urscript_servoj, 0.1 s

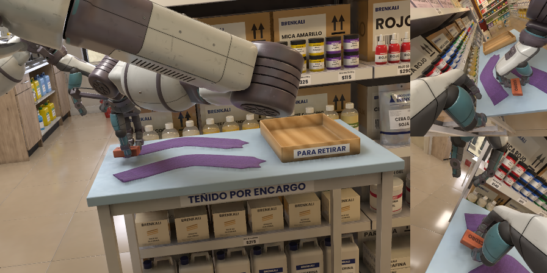R joints 75 43 -83 128 27 -76 66, 539 -12 47, 0 -1 -100, 93 37 0, 30, tips 21 32 153, 29 82 155, 6 83 154. L joints 45 43 -28 129 49 -84 15, 575 141 150, 0 0 -100, -81 59 0, 40, tips 21 -28 153, 30 -88 154, 6 -88 154. Torso joints 510. Base. Camera -362 -808 406, 82 50 -28, 49 -87 -9
servoj([1.3023, 0.7431, -1.4549, 2.2412, 0.4646, -1.3205, 1.1472]) # right
rq_move(191) # right
set_thumb([0.021, 0.032, 0.153]) # right
set_index([0.029, 0.082, 0.155]) # right
set_middle([0.006, 0.083, 0.154]) # right
servoj([0.7915, 0.7489, -0.4959, 2.2562, 0.8532, -1.4669, 0.2703]) # left
rq_move(170) # left
set_thumb([0.021, -0.028, 0.153]) # left
set_index([0.030, -0.088, 0.154]) # left
set_middle([0.006, -0.088, 0.154]) # left
set_torso([0.510])
set_base([0.000, 0.000, 0.0000])

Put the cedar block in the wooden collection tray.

servoj([1.3469, 0.7435, -1.4366, 2.2703, 0.5229, -1.3582, 1.1470]) # right
rq_move(223) # right
set_thumb([0.023, 0.051, 0.149]) # right
set_index([0.030, 0.069, 0.152]) # right
set_middle([0.006, 0.077, 0.152]) # right
servoj([0.7901, 0.7489, -0.4966, 2.2550, 0.8527, -1.4657, 0.2697]) # left
set_thumb([0.022, -0.028, 0.153]) # left
set_index([0.030, -0.089, 0.155]) # left
set_middle([0.006, -0.089, 0.154]) # left
